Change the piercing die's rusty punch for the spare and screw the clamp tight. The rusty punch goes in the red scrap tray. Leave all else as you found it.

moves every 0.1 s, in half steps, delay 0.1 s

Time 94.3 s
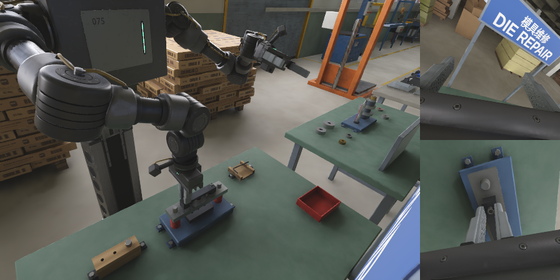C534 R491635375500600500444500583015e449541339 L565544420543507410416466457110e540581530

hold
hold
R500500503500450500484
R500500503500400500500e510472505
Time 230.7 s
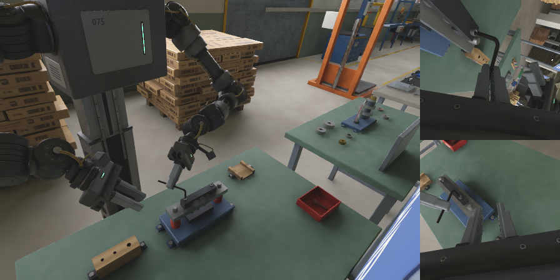C534 R466613352580560504504500400024e361549314 L478626378471551419483414452004e532596490

L500506500
L500506500
L500506500
hold
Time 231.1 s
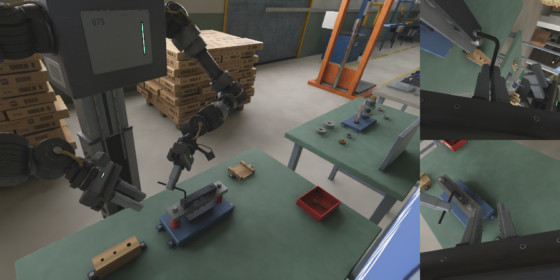C534 R466613352580560504504500400024e361549314 L478627378472551419483414452004e531596490

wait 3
L503504500
hold
hold
L504506505500510500500
L506508510500522500500
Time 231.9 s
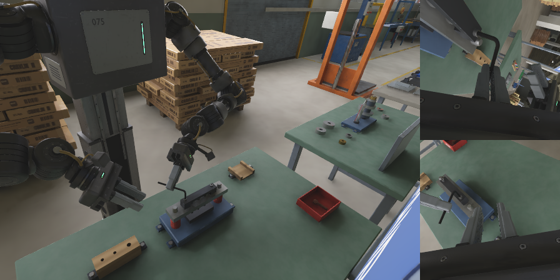C534 R466613352580560503504500400024e361549314 L478628378472551419482414452004e531597490

L507508515501530502500
L510508515503530500500
L508508512503520500500
hold
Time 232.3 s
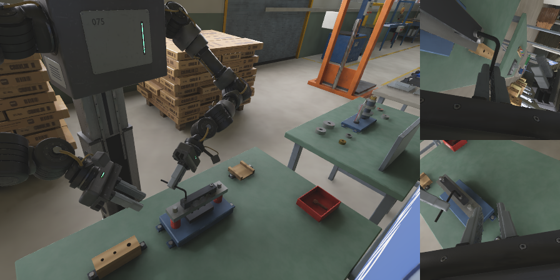C534 R466613352580560503504500400024e361549314 L479628380458550425474414457004e535592490

hold
L501506502
hold
L500506500
L497506500
L494506500
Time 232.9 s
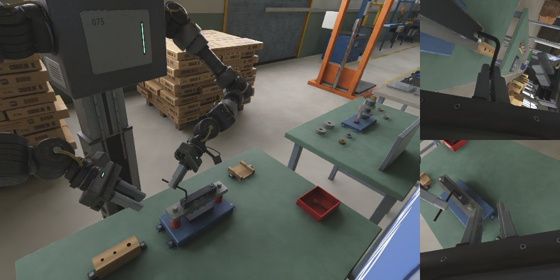C534 R466613352580560504504500400024e361549314 L480628381456550426473414458004e537591489

hold
L494504502
hold
hold
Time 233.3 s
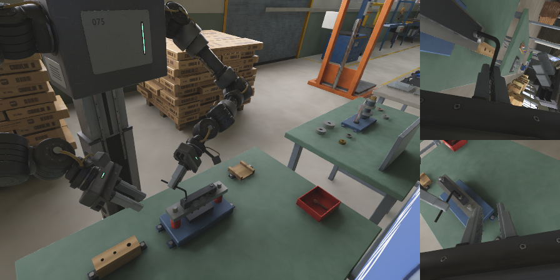C534 R466613352580560504504500400024e361549314 L479628380456550426473414457004e536591489

hold
L497504500
hold
L494504500
hold
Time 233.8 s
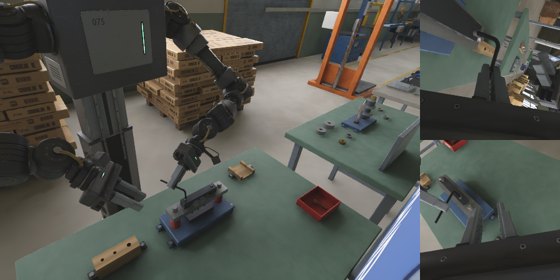C534 R466613352580560504504500400024e361549314 L479628380456551426473414457004e536591489

hold
hold
L501506507503516500500
L505508515503534500500
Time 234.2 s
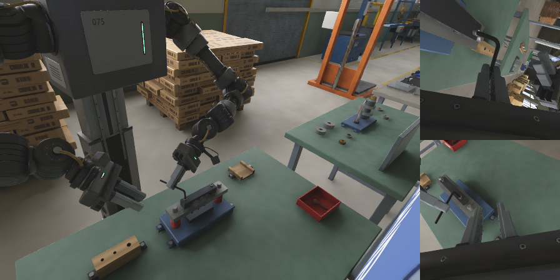C534 R466613352580560504504500400024e361549314 L478628380456551426473414457004e536591489

L509508519503544500500
L511506519501544502500
L513504518500544500500
L516502518502542499500
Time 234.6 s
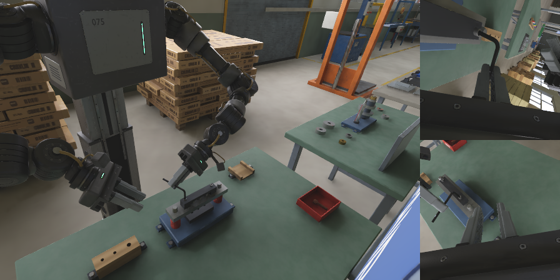C534 R466613352580560503504500400024e360549314 L479629383437550441463414466005e540585484

L515502514500530497500
hold
hold
hold
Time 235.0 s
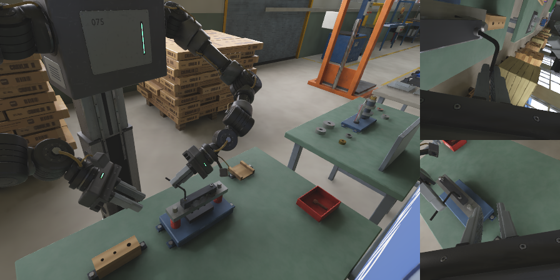C534 R466613351580560504504500400024e360549314 L480629385428550452458414472004e542580478

L520502511500514497500
L530506516500526497500
L534506518500534497500
L534506515499532496500
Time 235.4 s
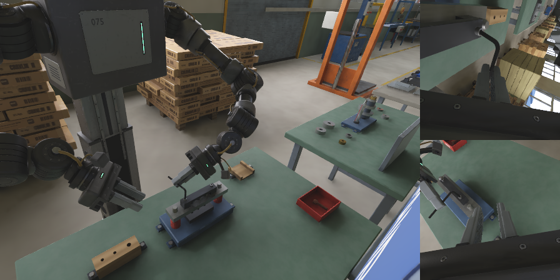C534 R466613352580560503504500400024e360549314 L481629386423550460456413477004e543577475

L535506512500534494500
L536506511502534496500
L536506508502534496500
L536506505499530496500
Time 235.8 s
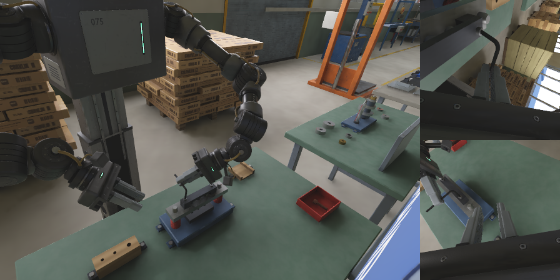C534 R466613352580560503504500400024e360549314 L484630388416549479452413488004e542570464

L533506501500520494500
L527506501
hold
hold
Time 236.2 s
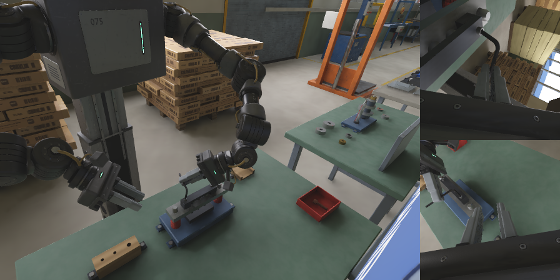C534 R466613352580560504504500400024e361549314 L486629389414550489451413494005e539563453

L519504497502498496500
L513502497506496495500
L508500493513492491500
L501498492516490488500
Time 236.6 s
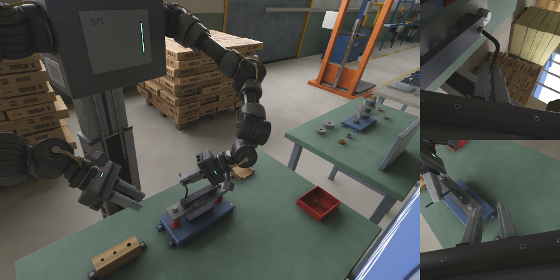C534 R466613352580560504505500400024e361549314 L486629389414551490450414491005e539563453

L492496491519488489500
L487496491519488491500
L485496492516490494500
R499500498 L487498491512494495500
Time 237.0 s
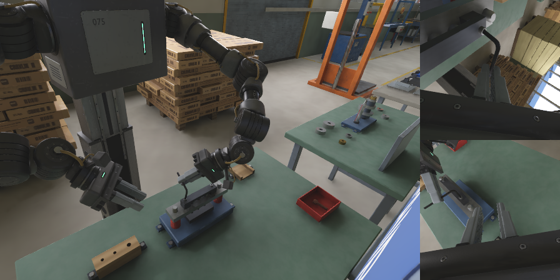C534 R467613352580560504505500400024e361549314 L485628388418557491446419477005e540562453

L492500494507496496500
hold
R501500502
hold
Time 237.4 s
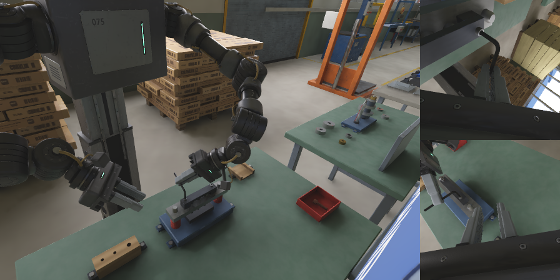C534 R466613352580560504504500400024e360549314 L483628387420559492445421473004e539562452

hold
L501496502
L501492502
L501490502
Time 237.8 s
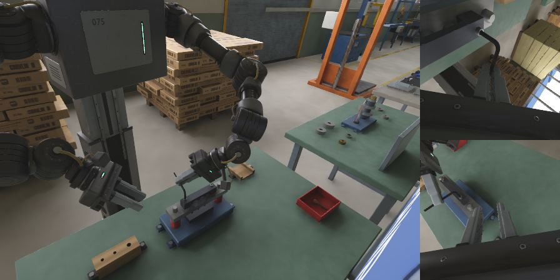C534 R466613352580560504504500400024e361549314 L483628387420559491445421473004e539562452

L501490502
hold
L499496498
hold
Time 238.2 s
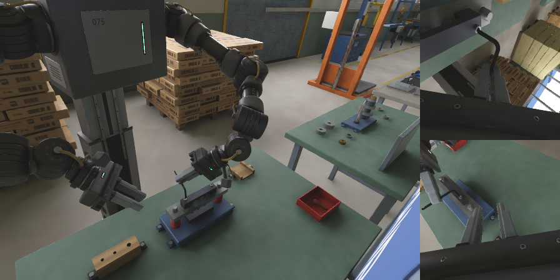C534 R466613352580560504504500400024e361549314 L484626387420559491445421472004e540561452

hold
hold
L501490502
L503482503501496502500
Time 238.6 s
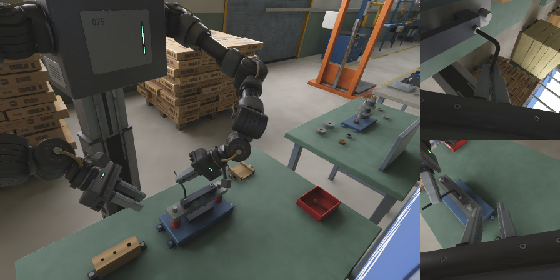C534 R466613352580560504504500400024e361549314 L483626387420559491445421472004e539561452

L513478512502482506500
L525486526508464512500
L542504543514438522500
L553520552520420533500
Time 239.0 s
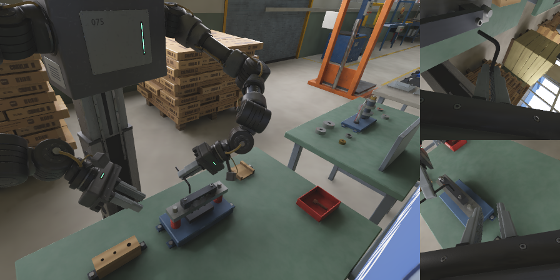C534 R466613351580560504504500400024e361549314 L486623389419556481453420462004e543564460

L560528557524410540500
L559528552525408544500e482582690
L556526547526410549500
L555528545526412554500
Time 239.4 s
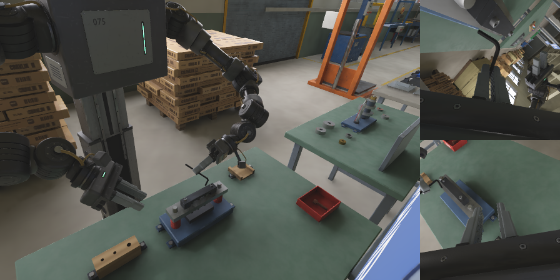C534 R467613352580560504505500400024e361549314 L497628399429542444504423436004e545581495

L556526544527414559500
L556526547525416560500
L555526545524418561500
L553528546522420563500
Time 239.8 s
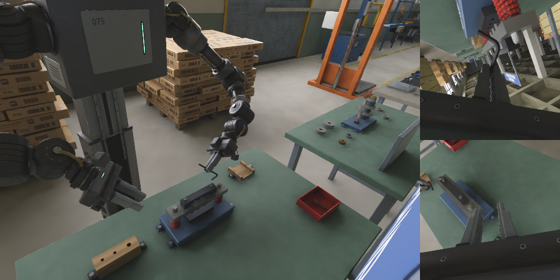C534 R466613352580560504505500400024e361549314 L508633408455533417565448444004e535590523

L552528545519420565500
L552528545518420567500
L552528545516420568500
L551528546514420568500
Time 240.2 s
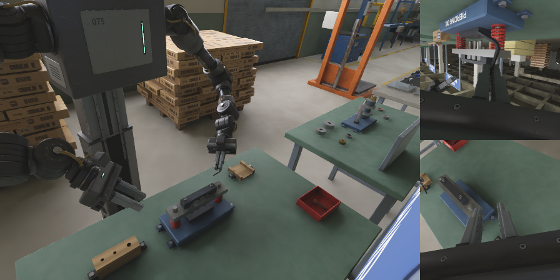C534 R466613352580560504505500400024e361549314 L518638417488532406598489484004e522596540

L551530546511420567500
L550532549508418567500e436522529
L548530549507418566500
L546530550504416565500
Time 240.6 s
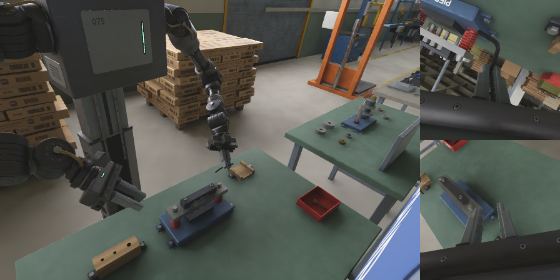C534 R466613352580560504504500400024e361549314 L528644426522541411588531536004e509599549

L546532550500416564500
L545534551498414562500
L543532553497414558500
L542530554496412556500
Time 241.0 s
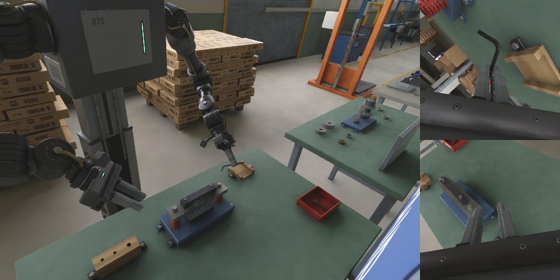C534 R466613352580560504504500400024e361549314 L537650437546556431537559572004e497605550

L540532555493410553500e448540458
L537530552492414549500
L530526540494428539500
L521518527497448527500
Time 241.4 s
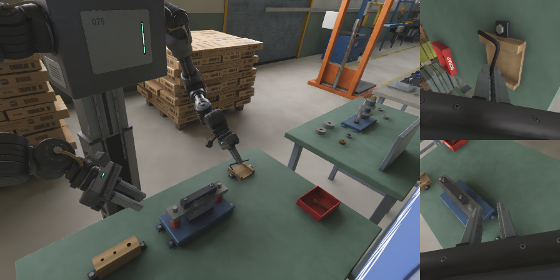C534 R466613352580560504505500400024e361549314 L545655447556571458473564572004e488611544

L510510512499470514500
hold
hold
L500500500
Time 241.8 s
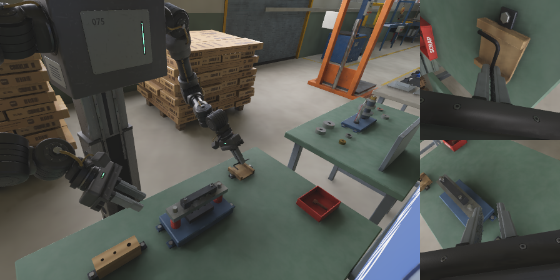C534 R466613352580560504504500400024e361549314 L546657450556576468454561565004e484615538

hold
hold
L499504498
L500510497
L499516496500502500500
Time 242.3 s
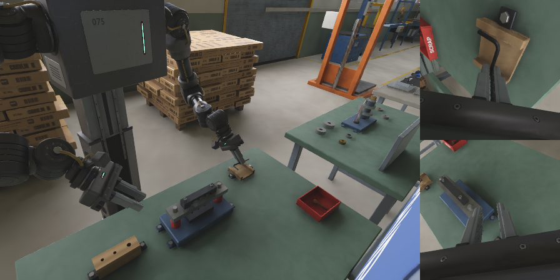C534 R466613352580560504504500400024e361549314 L546657450556576468455561565004e484615538

L497518497498502501500
L499514498
L500510500
L500504500
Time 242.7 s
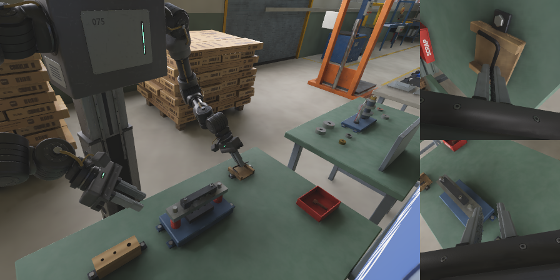C534 R466613352580560504504500400024e361549314 L546661449556576467455561565004e483615537

hold
hold
hold
L500500500500500500510
L500500500500500500509
